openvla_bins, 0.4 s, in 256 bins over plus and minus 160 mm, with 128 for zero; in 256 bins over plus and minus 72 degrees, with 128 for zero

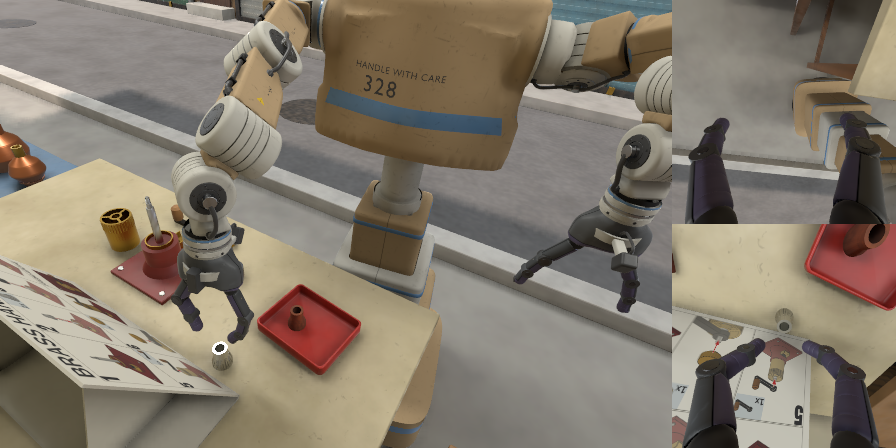R -181 157 560, -11 86 50, 95 23 -19, 43, tips 0 -30 146, 0 29 147. L 366 103 580, -6 79 61, -94 -25 23, 126, tips 0 75 146, 0 -74 147. Base. Camera 1368, 6 -79 -61

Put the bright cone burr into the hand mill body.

127 144 140 125 128 130 86 128 128 128 128 128 128 128 128 128 128 128 128 255 128 128 128 128 128 128 128 128 128
